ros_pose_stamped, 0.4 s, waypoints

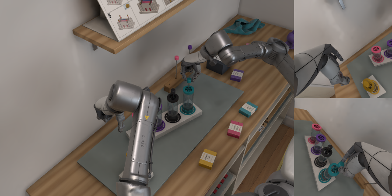R 624 -153 236, 0 1 -100, 94 34 1, 5, tips 16 37 134, 18 67 135, 7 49 67, -11 46 60. L 638 304 345, 0 0 -100, -100 8 0, 41, tips 12 -12 134, 16 -90 136, 7 -47 80, -11 -43 71. Base. Camera 92 701 1084, 50 -52 -69, -76 -64 -6
right_pose: {position: {x: 0.6242, y: -0.1528, z: 0.2358}, orientation: {x: -0.574, y: -0.819, z: -0.006, w: 0.002}}
right_gripper: {position: 0.0049}
right_thumb: {thumb_x: 0.0163, thumb_y: 0.0367, thumb_z: 0.1336}
right_index: {index_x: 0.0178, index_y: 0.0667, index_z: 0.1351}
right_middle: {middle_x: 0.0071, middle_y: 0.0489, middle_z: 0.0675}
right_ring: {ring_x: -0.0112, ring_y: 0.0463, ring_z: 0.0599}
left_pose: {position: {x: 0.6380, y: 0.3035, z: 0.3452}, orientation: {x: 0.679, y: -0.734, z: 0.000, w: 0.000}}
left_gripper: {position: 0.0407}
left_thumb: {thumb_x: 0.0122, thumb_y: -0.0116, thumb_z: 0.1338}
left_index: {index_x: 0.0162, index_y: -0.0896, index_z: 0.1356}
left_middle: {middle_x: 0.0069, middle_y: -0.0473, middle_z: 0.0801}
left_ring: {ring_x: -0.0107, ring_y: -0.0431, ring_z: 0.0709}
base: {forward: 0.0000, left: 0.0000, turn_left: 0.000}

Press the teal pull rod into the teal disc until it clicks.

right_pose: {position: {x: 0.6239, y: -0.1523, z: 0.2207}, orientation: {x: -0.574, y: -0.819, z: -0.006, w: 0.002}}
right_gripper: {position: 0.0000}
right_thumb: {thumb_x: 0.0193, thumb_y: 0.0737, thumb_z: 0.1146}
right_index: {index_x: 0.0239, index_y: 0.0287, index_z: 0.1140}
right_middle: {middle_x: 0.0071, middle_y: 0.0485, middle_z: 0.0677}
right_ring: {ring_x: -0.0111, ring_y: 0.0462, ring_z: 0.0602}
left_pose: {position: {x: 0.6381, y: 0.3035, z: 0.3452}, orientation: {x: 0.679, y: -0.734, z: 0.000, w: 0.000}}
left_thumb: {thumb_x: 0.0122, thumb_y: -0.0112, thumb_z: 0.1338}
left_index: {index_x: 0.0155, index_y: -0.0900, index_z: 0.1355}
left_middle: {middle_x: 0.0062, middle_y: -0.0473, middle_z: 0.0795}
left_ring: {ring_x: -0.0107, ring_y: -0.0431, ring_z: 0.0710}
base: {forward: 0.0000, left: -0.0001, turn_left: 0.000}
